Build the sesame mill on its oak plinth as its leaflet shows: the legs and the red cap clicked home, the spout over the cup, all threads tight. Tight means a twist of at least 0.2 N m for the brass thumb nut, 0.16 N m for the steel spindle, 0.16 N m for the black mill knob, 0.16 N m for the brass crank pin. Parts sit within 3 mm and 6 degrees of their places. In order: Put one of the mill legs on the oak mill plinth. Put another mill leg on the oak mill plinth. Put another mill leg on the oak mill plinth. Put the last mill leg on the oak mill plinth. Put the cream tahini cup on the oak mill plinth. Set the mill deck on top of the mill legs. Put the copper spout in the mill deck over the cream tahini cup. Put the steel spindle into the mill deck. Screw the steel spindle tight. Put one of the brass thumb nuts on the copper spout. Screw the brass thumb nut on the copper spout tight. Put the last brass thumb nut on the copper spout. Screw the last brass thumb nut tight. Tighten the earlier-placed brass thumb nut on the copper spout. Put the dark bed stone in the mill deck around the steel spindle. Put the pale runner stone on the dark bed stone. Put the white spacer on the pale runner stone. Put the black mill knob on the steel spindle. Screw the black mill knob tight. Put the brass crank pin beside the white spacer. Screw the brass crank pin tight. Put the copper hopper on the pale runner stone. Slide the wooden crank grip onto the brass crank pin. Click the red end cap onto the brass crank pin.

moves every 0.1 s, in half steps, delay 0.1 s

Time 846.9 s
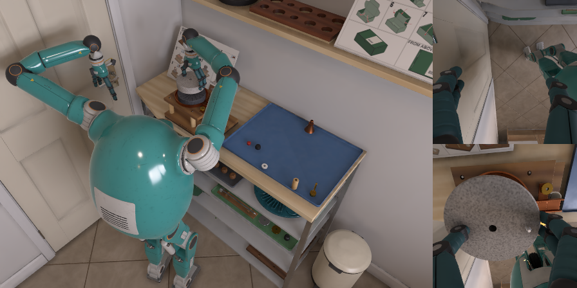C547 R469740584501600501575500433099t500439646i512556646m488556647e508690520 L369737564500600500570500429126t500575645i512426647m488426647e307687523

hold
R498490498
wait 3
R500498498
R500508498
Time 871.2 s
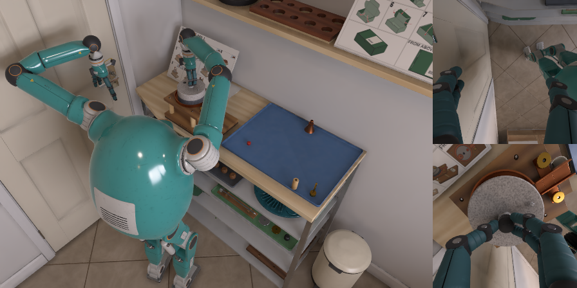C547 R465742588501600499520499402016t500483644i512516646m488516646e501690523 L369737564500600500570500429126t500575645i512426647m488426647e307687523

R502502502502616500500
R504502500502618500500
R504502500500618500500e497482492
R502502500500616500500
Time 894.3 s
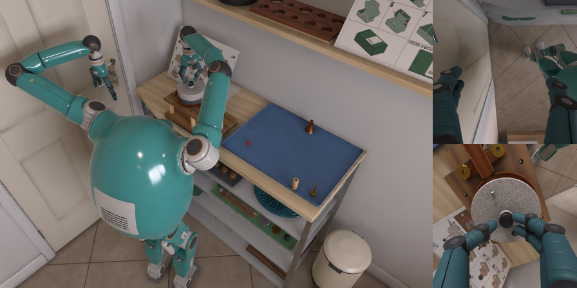C547 R467737587501600500409501459026t500479645i512520646m488523647e501683520 L369737564500600500570500429126t500575645i512426647m488426647e307687523

R574494431500474500500
R589512418498468500500t500499500
R595520412498466500500
R594524410498466500500
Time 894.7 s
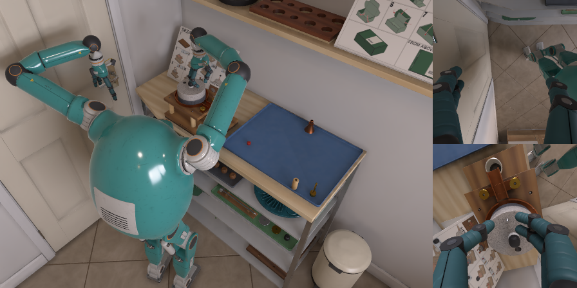C547 R481735573501600500418501443032t500475645i512524646m488524647e520678510 L370737564501600500570500429126t500575645i512426647m488426647e307687523

R594522408498466500500
R594524410498464500500
R594524410500464500500e578512403
R594524410500466500500e568514397
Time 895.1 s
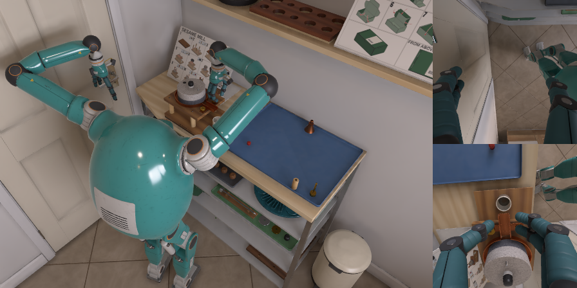C547 R501740554500600500435501424032t500475645i512524646m488524647e542680491 L369737564501600500570500429126t500575645i512426647m488426647e307687523

R594522410498466500500e561520392
R595524412498466500500e551526393
R595526412498466498500e541526389
R593520412498466498500e529520386
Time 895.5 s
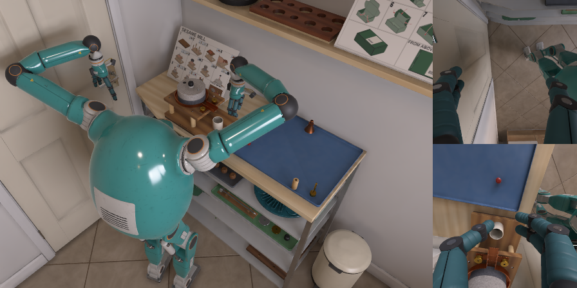C547 R522745534500600501456500410032t500475645i512524646m488524647e556684467 L369737564500600500570500429126t500575645i512426647m488426647e307687523

R594522410498466500500
R594526410498466500500
R594522410500466498500
R594522410500466498500
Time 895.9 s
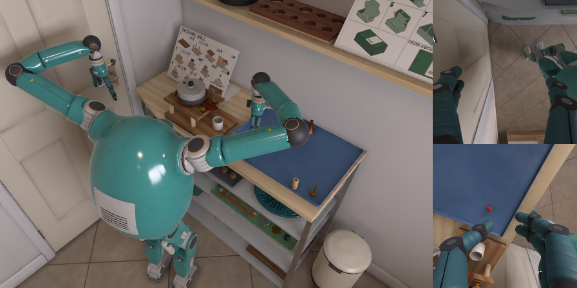C547 R542750515500600500480500402032t500475645i512524646m488524647e561690442 L369737564501600500570500429126t500575645i512426647m488426647e307687523

R593522412500464500500
R595524412498464500500
R594524410498464498500
R594524410500466498500
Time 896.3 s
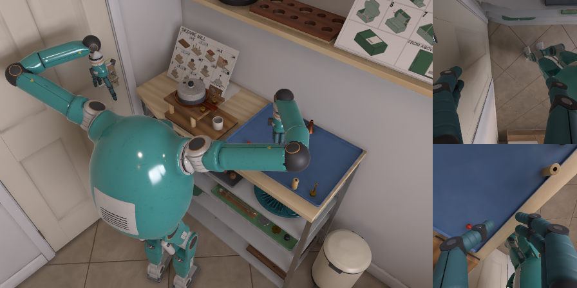C547 R562755496499600501506501400032t500475645i512524646m488524647e557694421 L369737564501600500570500429126t500575645i512426647m488426647e307687523

R594522410500466500500e474512442
R594522410500464500500e479512455
R593524414500464498500e482508465
R587526418500468498500e486504475
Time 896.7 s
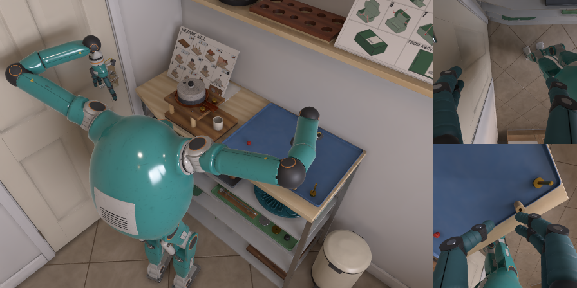C547 R582760477499600501531501405032t500475645i512524646m488524647e552696408 L369737564500600500570500429126t500575645i512426647m488426647e307687523

R576530427498472498500
R551524453500480498500
R527520476500490498500
R509512491
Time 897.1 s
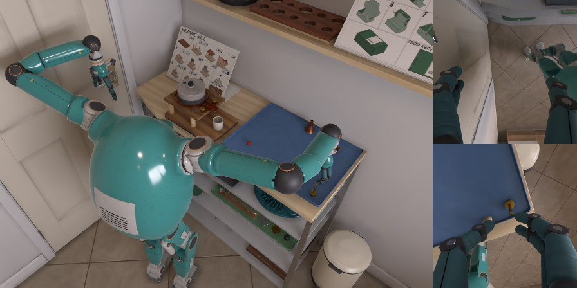C547 R598766462500600501549501413032t500475645i512524646m488524647e550696405 L369737564500600500570500429126t500575645i512426647m488426647e307687523

R502504498
hold
hold
R498512500
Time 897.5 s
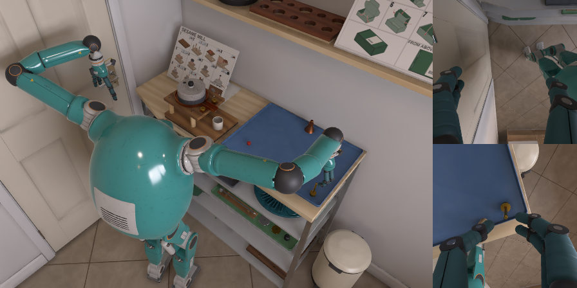C547 R599767460500600501550500414032t500475645i512524646m488524647e550696405 L369737564500600500570500429126t500575645i512426647m488426647e307687523

R498528500
R498552502
R498570502
R500580500
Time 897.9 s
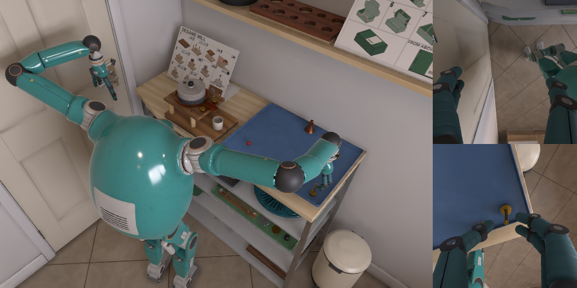C547 R599775461500600501550500414032t500475645i512524646m488524647e551696406 L369737564500600500570500429126t500575645i512426647m488426647e307687523

R500576500
R500558500
R500538500500498500500
R500518498
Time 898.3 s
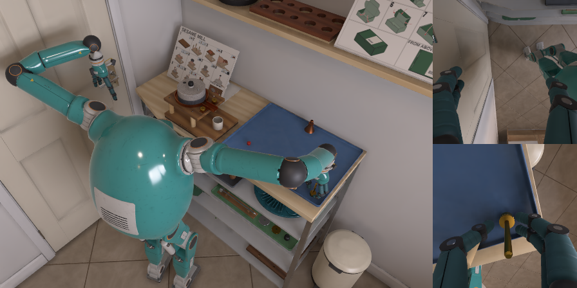C547 R599789461500600500550500414032t500475645i512524646m488524647e554697411 L369737564500600500570500429126t500575645i512426647m488426647e307687523

R500506500500500500500
R500500500
hold
Rt500504500i500496500m500495499
Rm500494499
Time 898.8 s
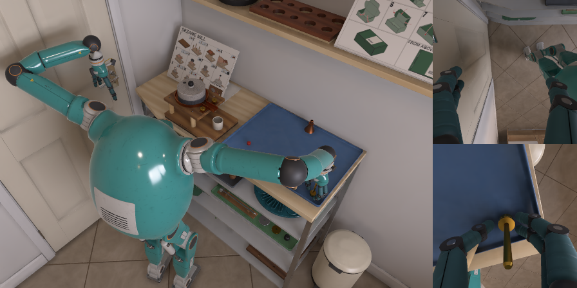C547 R599791460500600500551500414032t500475645i512524646m488524647e554697412 L369737564500600500570500429126t500575645i512426647m488426647e307687523

Rt500504500i500495500
Rt500504500i500495500m500495500
Rt500504500i500495500m500496500
Rt500504500i500495500m500496500
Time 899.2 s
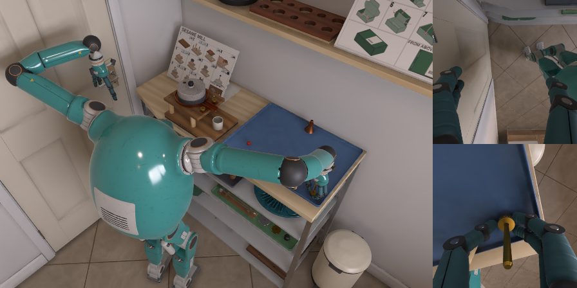C547 R599791460500600500551500414022t500480645i512519646m488518646e554697412 L369737564500600500570500429126t500575645i512426647m488426647e307687523

Rt500504500i500495500m500495500
Rt500503499i500498499m500498499
Rt500508497i500494498m500494498
Rt500514494i500490496m500490496
R500498500t500514494i500489496m500489496
R500486500t500515495i500488496m500488496
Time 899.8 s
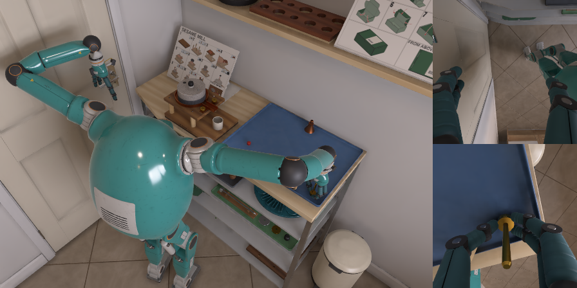C547 R599791460500600500551500414017t500482645i512517647m488516646e554697412 L369737564500600500570500429126t500575645i512426647m488426647e307687523

R498470502500498500500t500514495
R489446511500492500500
R475428522500484500500e486502475
R458420537500470500500
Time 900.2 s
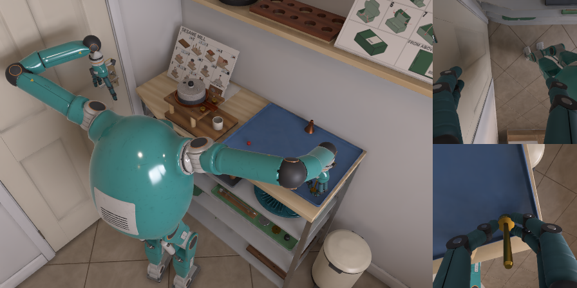C547 R598785462500600501553500415016t500483645i512516647m488516646e553696409 L370737564500600500570500429126t500575645i512426647m488426647e307687523

R443424552500456500500
R430436565498446500500
R421448575498440500500
R413456582500434502500
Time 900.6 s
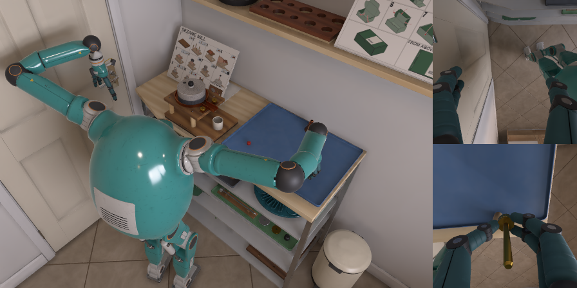C547 R587769472501600501576500434016t500483645i512516647m488516646e551696407 L369737564500600500570500429126t500575645i512426647m488426647e307687523

R411460584500432502500
R409462584500432502500
R409462584500432502500
R409462584500432502500
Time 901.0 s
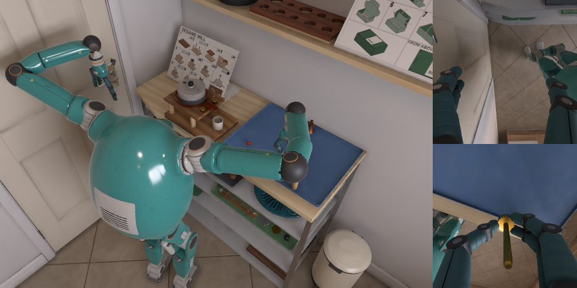C547 R568760490500600500598500479016t500483645i512516647m488516646e555694416 L369737564500600500570500429126t500575645i512426647m488426647e307687523

R411462582500434500500
R413462580500436500500e514480587
R421464575500440500500e508474588
R440474558500454502500
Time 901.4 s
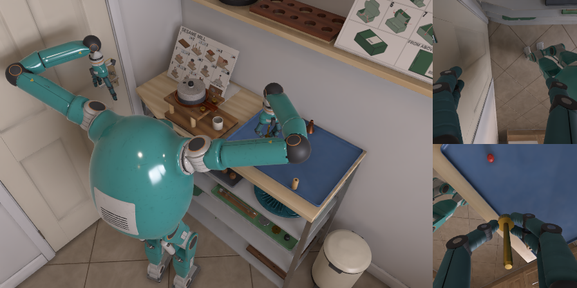C547 R548751507500600500596500528016t500483645i512516647m488516646e560691433 L369737564500600500570500429126t500575645i512426647m488426647e307687523

R460484537500470502500
R481494515500486502500
R494496504
hold
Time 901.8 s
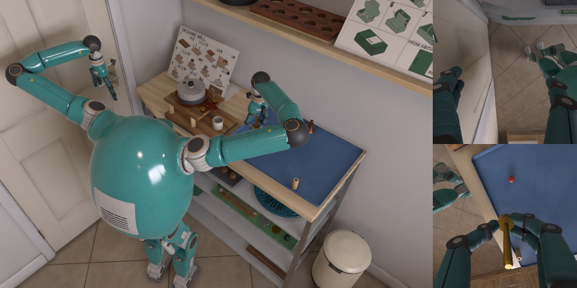C547 R539748516500600500586500551016t500483645i512516647m488516646e560688444 L369737564500600500570500429126t500575645i512426647m488426647e307687523

hold
B500500501
B501499507
B502499520
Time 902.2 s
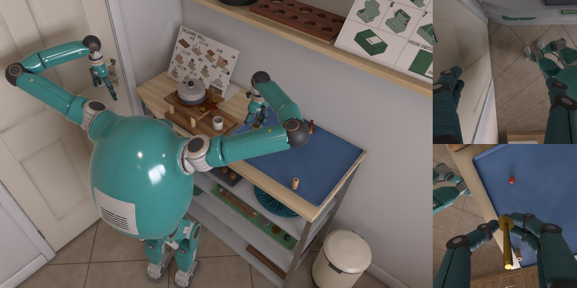C547 R539747516500600500586500551016t500483645i512516647m488516646e560688444 L369737564500600500570500429126t500575645i512426647m488426647e307687523

B503498535
B503497548
B504496558
B506496566
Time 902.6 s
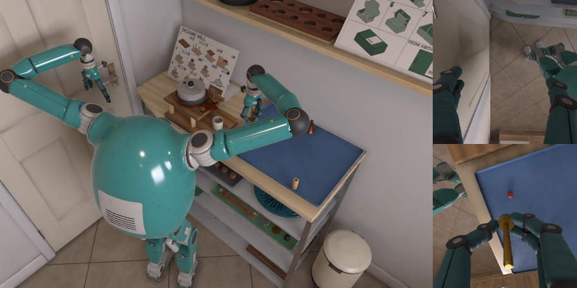C547 R534747529499600500580500560016t500483645i512516647m488516646e563688457 L360737557500600500578500437126t500575645i512426647m488426647e304687512

B506495572
B506495575
B506495574
B506496570
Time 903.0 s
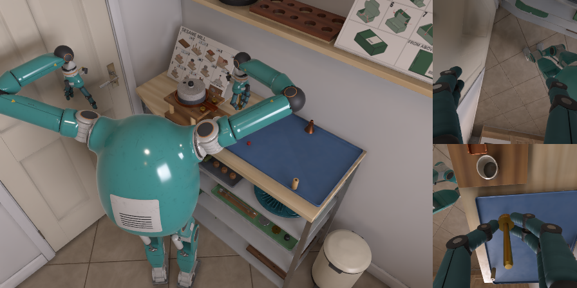C547 R521747552499600500565501576016t500483645i512516647m488516646e565688487 L345737542500600500590500456126t500575645i512426647m488426647e300687486

B505496564
B505496555
B504497543
R502500500502500500500 B502498530
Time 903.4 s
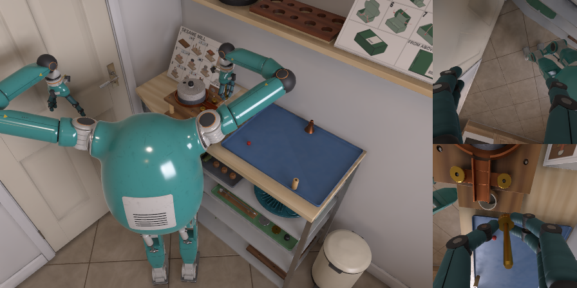C547 R506747569500600500550501586016t500483645i512516647m488516646e561688514 L335737527500600500596500473126t500575645i512426647m488426647e301687463

B501499515
hold
hold
hold
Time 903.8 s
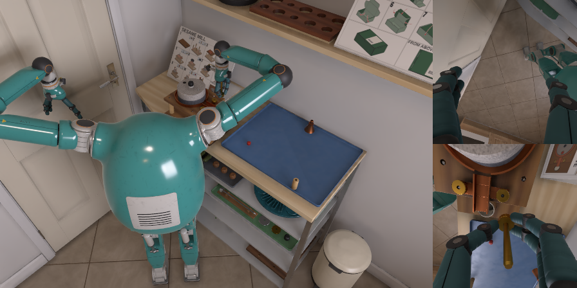C547 R503747572500600500547500588016t500483645i512516647m488516646e559688522 L333737524500600500597500476126t500575645i512426647m488426647e302687456

hold
hold
R488490503500494500500
R472480506500484500500
R447466511500472500500
